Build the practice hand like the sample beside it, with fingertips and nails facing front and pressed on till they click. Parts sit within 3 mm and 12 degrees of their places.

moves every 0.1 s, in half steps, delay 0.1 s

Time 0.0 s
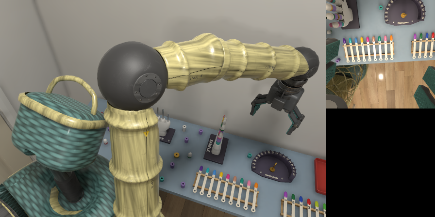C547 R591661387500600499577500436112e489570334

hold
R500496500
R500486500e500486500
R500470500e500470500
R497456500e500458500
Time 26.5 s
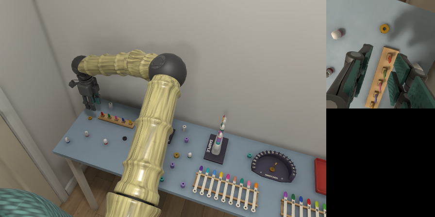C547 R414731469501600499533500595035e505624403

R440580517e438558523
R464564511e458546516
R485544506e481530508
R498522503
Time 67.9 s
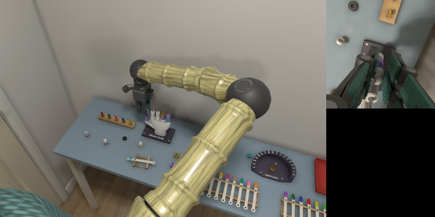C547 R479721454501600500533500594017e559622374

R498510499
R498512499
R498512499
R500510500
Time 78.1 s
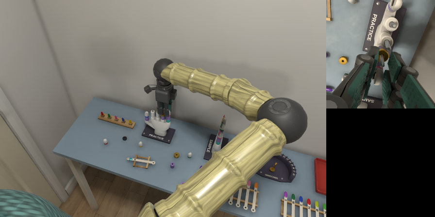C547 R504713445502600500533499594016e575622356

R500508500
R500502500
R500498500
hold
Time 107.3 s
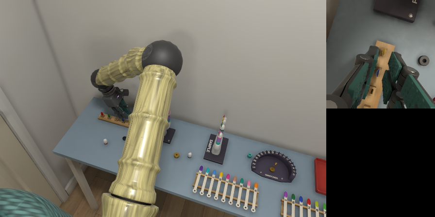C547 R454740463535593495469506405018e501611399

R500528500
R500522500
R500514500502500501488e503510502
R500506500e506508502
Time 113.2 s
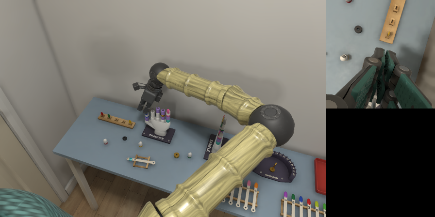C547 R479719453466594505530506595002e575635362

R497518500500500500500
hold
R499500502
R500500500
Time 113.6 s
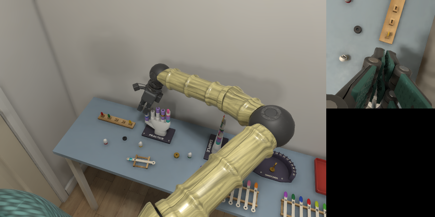C547 R479719453466594505530506595002e575636362

hold
hold
hold
hold
R500500500500500500508
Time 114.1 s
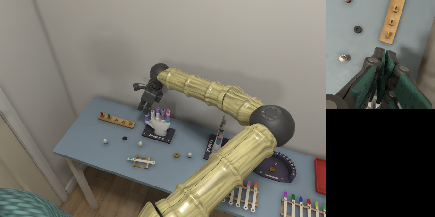C547 R479719453466594505530506595002e575636362

hold
hold
hold
hold
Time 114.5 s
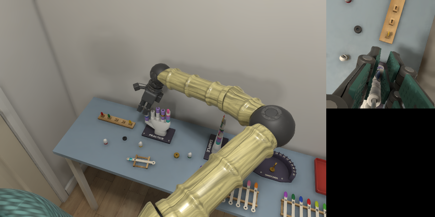C547 R480719453466594505530506595013e575636361

R498482499
R498454499
R506428489498512499500
R517420473498528496500e522462457
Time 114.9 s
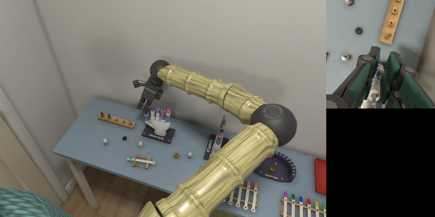C547 R480713452466594505531506595014e575634361

R530436450498548493500e533464439
R538462429496566489500e536462427
R545490419493578490518e535468426
R551510421491584488500e532478434
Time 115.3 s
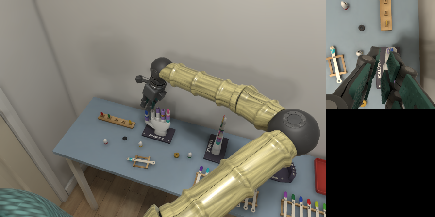C547 R487702441476596515566505575014e581625349

R559524427490586490500e527490443
R566534435486588492500e523498452
R573544442485588494500e524510458
R580550452485588496500e521516461
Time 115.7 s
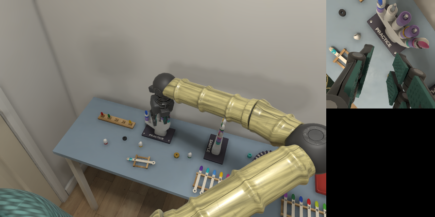C547 R500707426493598518598504520032e588623335

R585558463484588498500e522526467
R589562471484584498500
R589568481484580501500
R590576490488578503500
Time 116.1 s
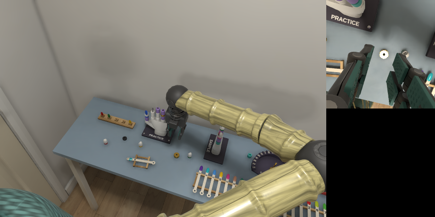C547 R518719418502600509591502458032e593628327

R584578495489570504500e516542482
R569578494492558504500
R548570493495542504500
R524554495497524500500
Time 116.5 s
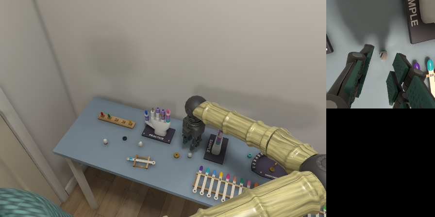C547 R535736417501600501561500421032e596636323

R507532498500510500500
R501514498
hold
hold
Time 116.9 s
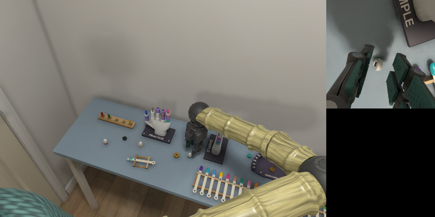C547 R537742416500600500555500416032e597638323

hold
hold
hold
R497498500
hold
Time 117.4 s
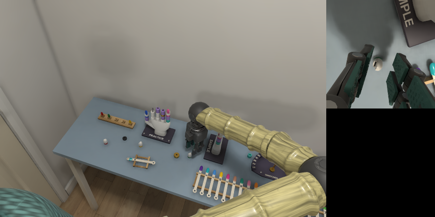C547 R537742416500600500555500416032e597638323

hold
hold
R498516499498504499500
R498534499498506499500
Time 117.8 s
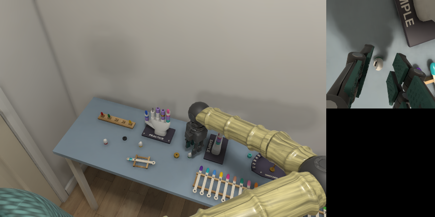C547 R537742416500600500554500416032e597638323

R498542499e498514513
R500538500
R500528500
R498518499500500500477
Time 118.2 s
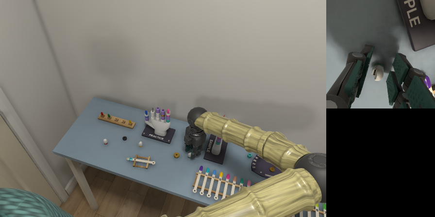C547 R537751416501600499552499415032e596640326

R497510498
R498504499
hold
hold
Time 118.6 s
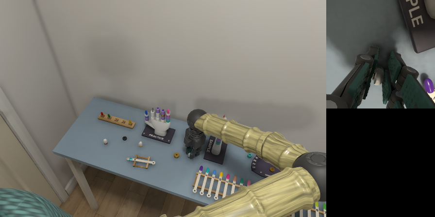C547 R537753416501600499552499415017e595641327

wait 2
R496474502501498498500
R490446503501492498500
R473418503500474500500e500482490
R456408502500454500500
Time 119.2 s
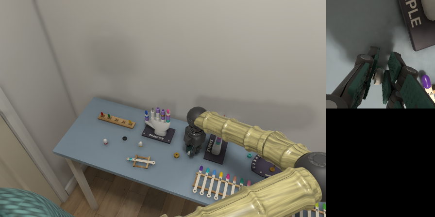C547 R536748416501600500555499416017e596639326

R442410501500438500500
R432414501497430500500
R428420506497424500500e479464532
R432426514500420500500e477468535
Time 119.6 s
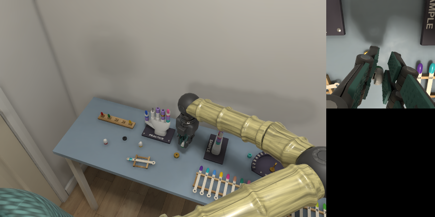C547 R525729417501600500584499446017e594632327

R437432521500418500500e473466540
R441434529500418500500e472466541
R447438538500416500500e467464545
R453442547500414500500e465470547
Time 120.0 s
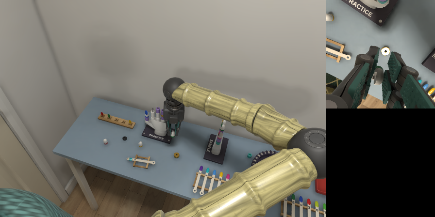C547 R511713421501600500600499503017e588624335

R459446555500414500500e466480549
R467454561500416500500e465484551
R475466567500420500500e465488551
R481474568500424500500e466494549
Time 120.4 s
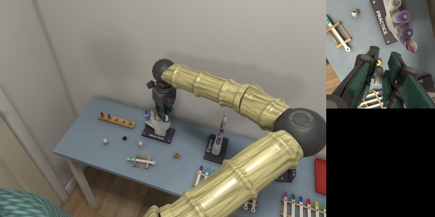C547 R502702432501600500579499561017e581619346

R485490561500432500500e471500543
R486506549502442501500e478510536
R489520532502462501500
R492526514503482500500
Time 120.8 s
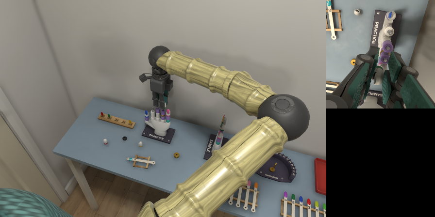C547 R499700445501600499539501592017e574619355

R496518502501494498500
R498506499500498500500
hold
hold
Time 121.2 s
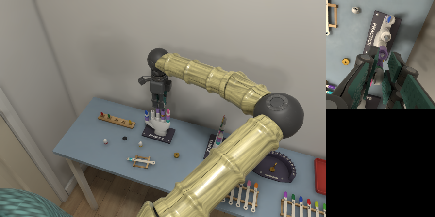C547 R498703447501600500531500595017e573620358

R498502499500502500500
R500506500
R500508500500504500500
R500510500
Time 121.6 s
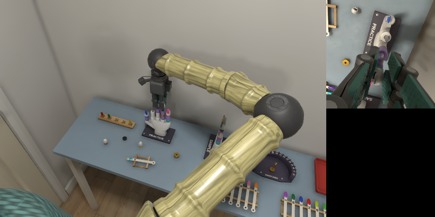C547 R498704447501600500531500595017e573621358

R500510500
R498512499
R498512499
R500514500
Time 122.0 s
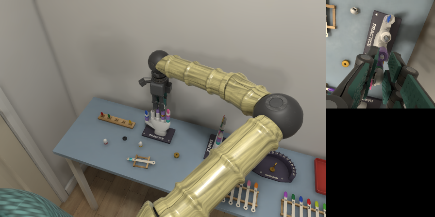C547 R498706447501600499533500594017e573621358

R500518500
R500522500
R500526500
R500528500
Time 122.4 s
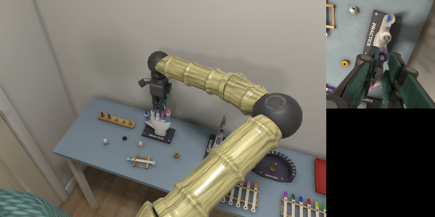C547 R498707447501600500533500594017e573621358

R500528500
R500524500
R500520500e504514501
R500516500e506514499
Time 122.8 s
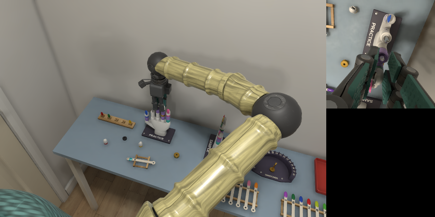C547 R498708447502600500533500594017e573621359

R500512500e508512496
R500506500
R500502500
R500498500
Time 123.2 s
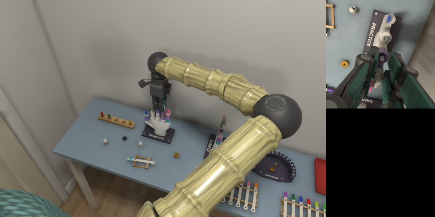C547 R498708447501600500533500594017e573622358

hold
hold
R498498499500500500510
hold
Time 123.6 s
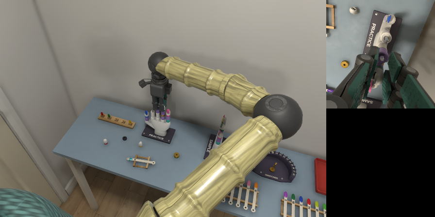C547 R498708447501600499533500594017e573622358

hold
R499500502
R499486502
R498460499
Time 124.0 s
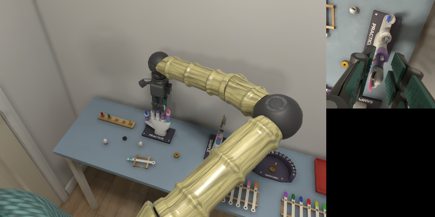C547 R498707447501600499533500594027e573622358

R509436494
R528424489500502500500e518482466
R558426483500504500500e533492449
R589436474500508500500e546500432
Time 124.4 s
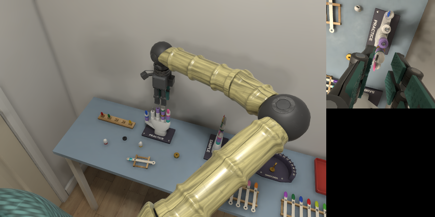C547 R502694446501600500534500594027e575618354

R612450466500508500505e552510419
R620464462498508499500e554522418
R620476462498510499500
R622486463498510499500
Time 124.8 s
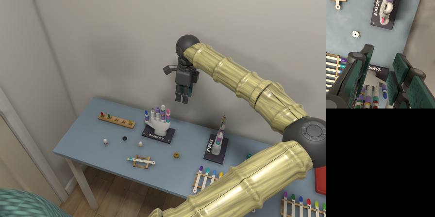C547 R526684439500600500539500592032e586620338

R624498460498508499500
R624508460500508497500e540546425
R623520462501510498500
R619534464498510499500
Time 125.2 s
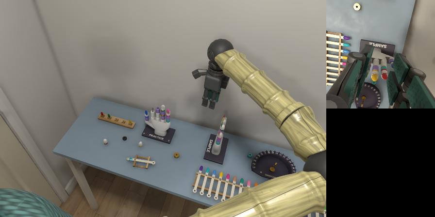C547 R552684431500600500545500589032e595628321

R615544466498508499500
R609556467500508497500
R604570468500508497500
R593584469500508500500
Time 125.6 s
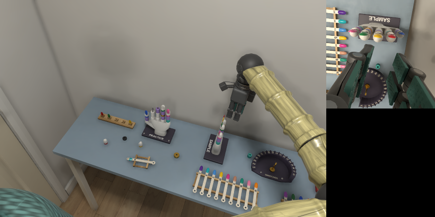C547 R577694423500600500551500586032e601638307

R581596475500506500500e512548464
R567606480500504497500e508544479
R552614484500504497500
R540618487501504498500
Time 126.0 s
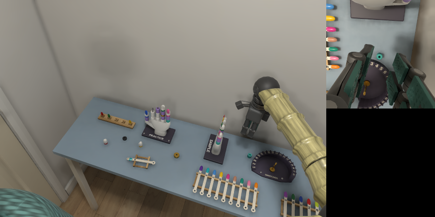C547 R594716418500600499555501584032e603648300

R524614491
R514602495
R503578500
R496556499
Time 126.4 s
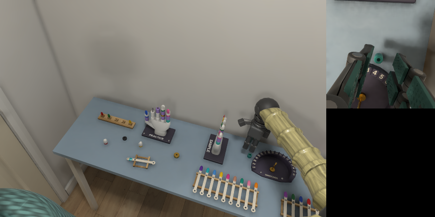C547 R600739416500600499556501583032e604651300

R494530498
R493510500
hold
hold
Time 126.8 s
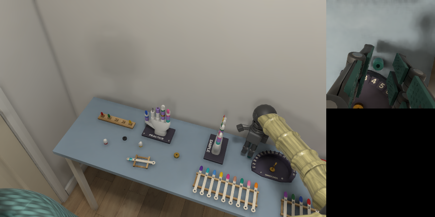C547 R600746416500600499556501583032e603652302

hold
hold
hold
R498502499
